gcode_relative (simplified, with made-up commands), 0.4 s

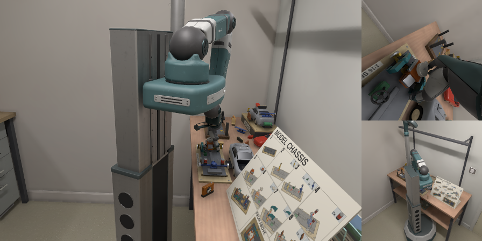R 77 372 41, 31 4 -95, -38 92 -9, 40, tips 14 8 125, 16 82 125, 6 45 63. Base. Camera 353 -717 539, -38 87 -32, 91 41 3

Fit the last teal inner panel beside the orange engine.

G91 G1 X-0.8 Y0.4 Z4.3 A0.0 B0.0 C0.0 S27.1
M100 (thumb) -5.7 -42.5 9.0
M100 (index) -3.8 39.0 10.9
